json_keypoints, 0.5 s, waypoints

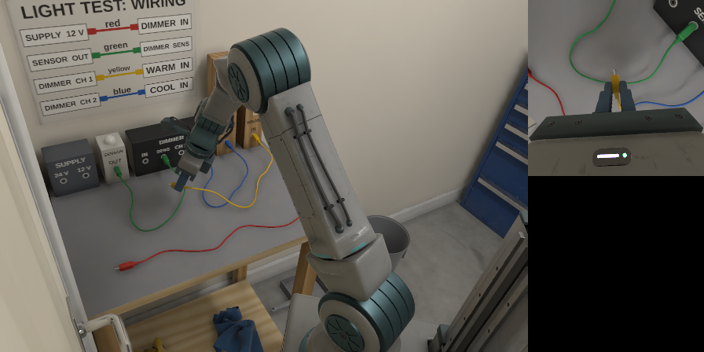R 488 -363 930, 37 2 -93, 3 -100 -1, 12. Base. Camera 183 407 1616, 10 -78 -62, -98 -19 8
{"arm": {"points": [442.6, -365.7, 1041.4, 487.1, -347.3, 930.3, 487.9, -379.2, 929.9]}, "base": [0.0, 0.0, 0.000]}

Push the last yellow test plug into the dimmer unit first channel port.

{"arm": {"points": [458.2, -421.2, 1035.4, 502.1, -435.3, 924.2, 491.7, -452.4, 924.0]}}
